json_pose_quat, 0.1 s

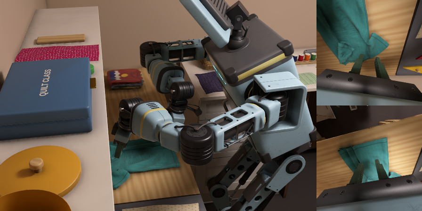R 364 40 115, 21 -5 -98, 0 100 -5, 34. L 572 123 122, 26 -11 -96, 36 93 -1, 34. Base. Camera 601 1244 990, -13 -85 -52, -99 16 -1
{"right": {"position": [0.364, 0.040, 0.115], "rotation": [0.106, -0.001, 0.994, -0.023], "gripper": 0.034}, "left": {"position": [0.572, 0.123, 0.122], "rotation": [0.139, 0.180, 0.973, -0.031], "gripper": 0.034}, "base": [0.000, 0.000, 0.000]}

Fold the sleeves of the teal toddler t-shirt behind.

{"right": {"position": [0.367, 0.053, 0.120], "rotation": [0.104, -0.003, 0.995, -0.005]}, "left": {"position": [0.568, 0.138, 0.125], "rotation": [0.132, 0.121, 0.984, -0.019]}}
